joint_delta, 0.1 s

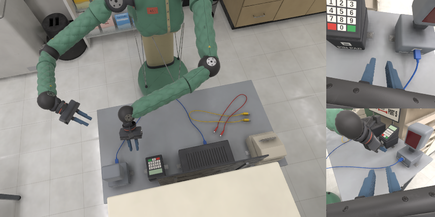R joints 29 65 -11 101 -71 66 -51, 777 -495 1074, 47 72 -51, 87 -47 13, 25. L joints 81 -3 -87 71 -137 77 69, 923 -300 937, 62 -4 -78, -13 -99 -5, 24. Torso joints 642. Base. Camera 1260 -152 2096, -42 4 -91, 19 98 -5

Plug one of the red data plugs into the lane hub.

R509505470554466461638500 L501556511547552506434500 B500500500
